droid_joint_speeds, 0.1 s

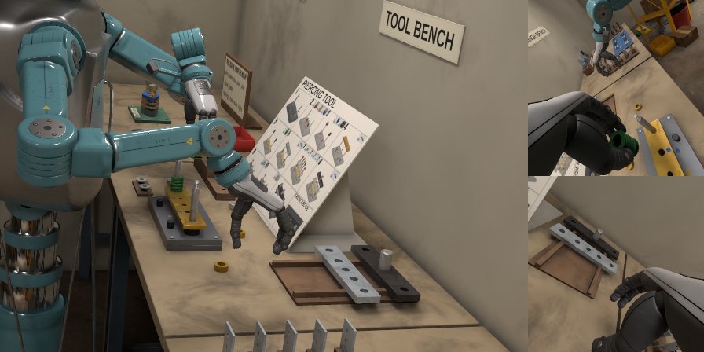R joints 20 71 -15 112 54 -64 31, 481 -415 945, 0 0 -100, 100 -3 0, 58, tips 15 10 124, 24 83 125, 6 83 125. L joints 68 8 -62 120 51 -93 33, 360 -78 1026, 0 1 -100, -50 87 0, 22, tips 16 -27 124, 24 -64 125, 6 -65 125. Torso joints 314. Base. Camera 325 -1789 1520, 10 95 -31, 99 -7 12

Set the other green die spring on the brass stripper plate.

[0.02, -0.01, -0.01, 0.00, 0.00, -0.01, -0.01, 0.39, 0.000, 0.000, 0.000, 0.000, 0.000, 0.000, 0.000, 0.000, 0.000, 0.12, -0.57, -0.26, -0.81, -0.14, 0.28, -0.10, 0.92, 0.000, 0.000, 0.000, 0.000, 0.000, 0.000, 0.000, 0.000, 0.000, -0.002, 0.000, 0.000, 0.00]
